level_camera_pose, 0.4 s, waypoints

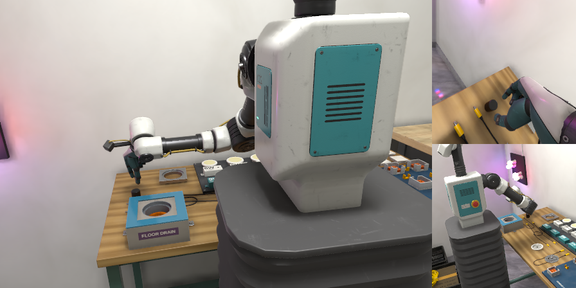R -301 471 1002, 1 100 4, -55 -3 83, 23, tips 15 20 125, 15 73 126, 6 44 74, -9 41 66, -22 39 59. Base. Camera 1384, -1 34 94, 100 4 0
R425618500501600504445497583023t500500500i500500500m500500500r500500500l500500500 B500500500

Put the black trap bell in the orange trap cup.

R423625504499600502454497589023m499500500r500500499
